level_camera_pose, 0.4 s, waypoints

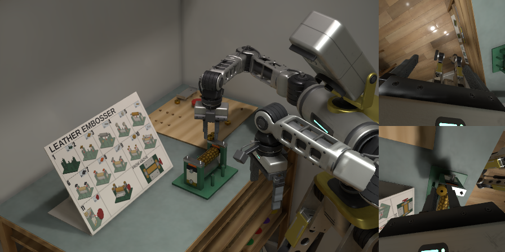R 70 912 1464, 0 100 0, 99 0 -14, 25. L 185 781 992, 0 100 0, -32 0 95, 110. Base. Camera 1045, 0 51 86, 100 1 0
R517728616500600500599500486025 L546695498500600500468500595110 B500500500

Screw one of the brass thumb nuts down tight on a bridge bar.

R517728616500600500599500485035
